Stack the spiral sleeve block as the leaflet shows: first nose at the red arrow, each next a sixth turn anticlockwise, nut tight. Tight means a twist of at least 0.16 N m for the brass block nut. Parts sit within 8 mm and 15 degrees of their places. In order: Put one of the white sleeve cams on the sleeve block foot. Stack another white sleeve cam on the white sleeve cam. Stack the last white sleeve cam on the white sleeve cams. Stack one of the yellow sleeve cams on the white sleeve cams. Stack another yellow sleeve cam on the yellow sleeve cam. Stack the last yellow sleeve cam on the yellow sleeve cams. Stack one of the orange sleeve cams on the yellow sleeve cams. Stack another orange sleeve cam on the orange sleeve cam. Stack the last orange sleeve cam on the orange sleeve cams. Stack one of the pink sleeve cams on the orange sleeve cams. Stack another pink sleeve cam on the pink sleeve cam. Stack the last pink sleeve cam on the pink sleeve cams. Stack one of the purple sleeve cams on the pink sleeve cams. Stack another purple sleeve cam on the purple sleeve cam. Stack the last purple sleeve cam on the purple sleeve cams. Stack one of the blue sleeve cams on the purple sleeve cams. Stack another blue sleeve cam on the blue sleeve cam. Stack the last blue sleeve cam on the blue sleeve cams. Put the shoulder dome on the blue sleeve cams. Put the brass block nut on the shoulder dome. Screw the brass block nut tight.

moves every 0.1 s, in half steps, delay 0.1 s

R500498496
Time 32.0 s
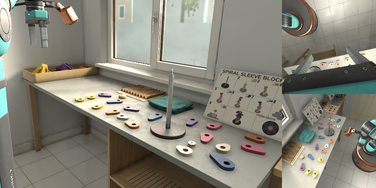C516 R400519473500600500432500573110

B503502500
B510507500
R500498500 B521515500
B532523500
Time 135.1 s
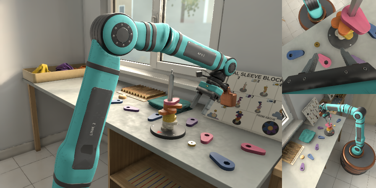C516 R568587481455587477453499588072

R566572476510396489500
R552576480508418492500
R531572487505448496500
R515556494503474497500
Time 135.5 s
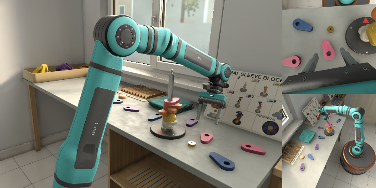C516 R579600477479590462412499548072

R504532498
hold
hold
hold
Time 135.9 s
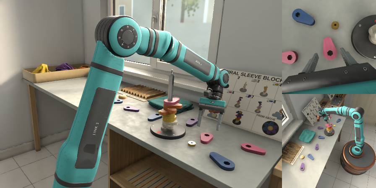C516 R579604477481591462410499544072

R497518499
R498536501500502500500
R498550501
R498550501
R497538499
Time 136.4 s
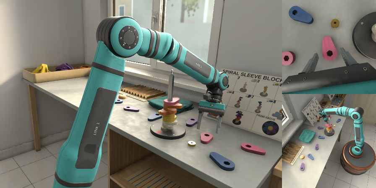C516 R579609477481591462411499545072

R497526499500500500477
hold
hold
hold
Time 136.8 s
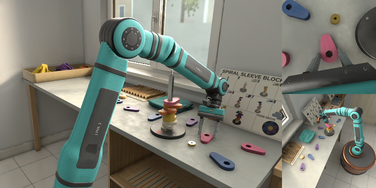C516 R579614477480591462411499545055

R499500498
R499486498
R497466499500502500500
R493428503500514500500
R486394508499530498500
R477366517500558500500
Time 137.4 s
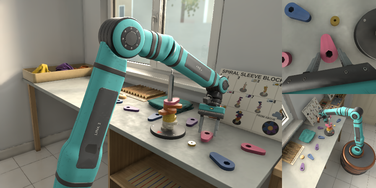C516 R579610477480590463411499546055

R467352525500584500500
R461346530499604503500
R458346533499614503500
R456350534499618503500
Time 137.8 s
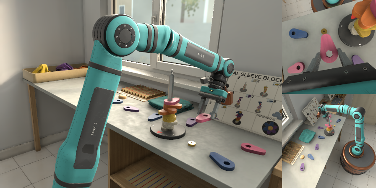C516 R574585481465591476443500582055

R454352535499620503500
R454354535501620502500
R451354534502620504500
R444358533502618504500
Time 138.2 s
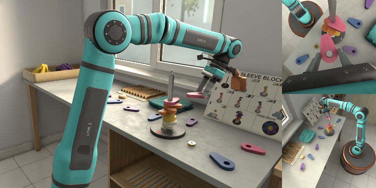C516 R568564486457590499498500600055

R435362530501618502500
R415372526501618502500
R398386520500618500500
R383418511500610500500
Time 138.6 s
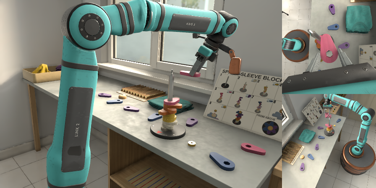C516 R559542491465590526560500580055

R380450504499598498500
R404492500499572498500
R434518498499546498500
R467524499498524501500
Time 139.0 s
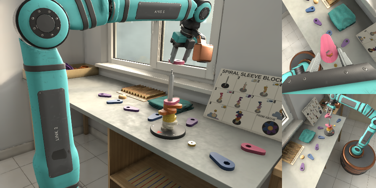C516 R540532493486590540594499535055

hold
hold
hold
hold
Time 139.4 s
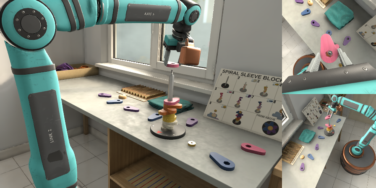C516 R536536493490591541597500525055

hold
R498522496
R498544496
R498558496
R497556499
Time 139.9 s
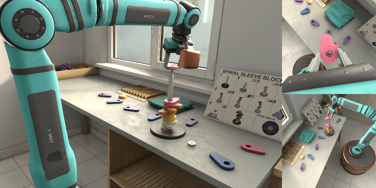C516 R536540492489591541597500525055

R497548499
R497542499502502499500
R499550498507502501500
R499562498512500503500
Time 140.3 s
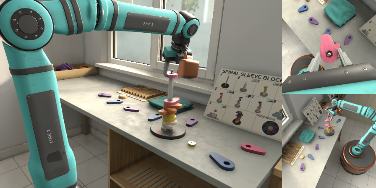C516 R536549492490590542597500524055

R497588499525500507500
R497604499532500508500
R497608499534500507500
R499598498527500506500
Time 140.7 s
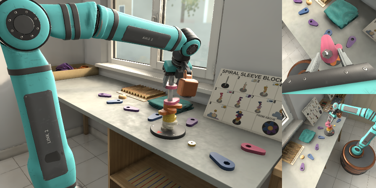C516 R536565493486582555597500525055

R499576498512500503500
R497552499500500500500
R497528499
hold
